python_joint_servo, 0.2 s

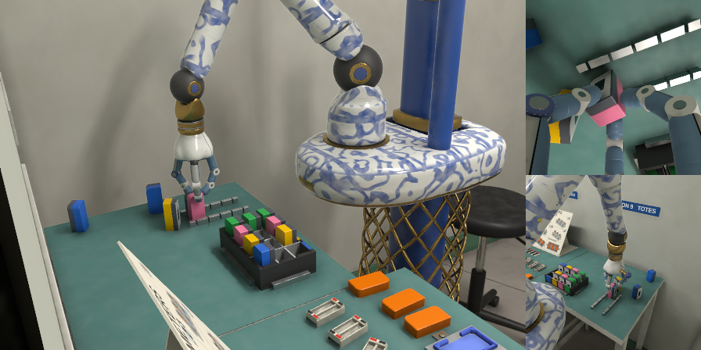R joints 31 34 21 120 -23 30 -123, 444 -92 69, 0 0 -100, -63 77 0, 26, tips 0 -22 146, 14 8 144, -20 13 146. Torso joints 561. Base. Camera 791 946 553, -41 -83 -38, -89 46 -4
arm.servo_j([0.539, 0.585, 0.360, 2.093, -0.401, 0.525, -2.142])
arm.gripper.move(0.026)
arm.move_thumb(0.000, -0.022, 0.146)
arm.move_index(0.014, 0.008, 0.144)
arm.move_middle(-0.020, 0.013, 0.146)
torso.move(0.561)
base.move(0.000, 0.000, 0.000)

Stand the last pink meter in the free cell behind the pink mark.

arm.servo_j([0.540, 0.585, 0.360, 2.094, -0.401, 0.527, -2.142])
arm.gripper.move(0.009)
arm.move_thumb(0.000, -0.014, 0.143)
arm.move_index(0.011, 0.006, 0.142)
arm.move_middle(-0.011, 0.005, 0.142)
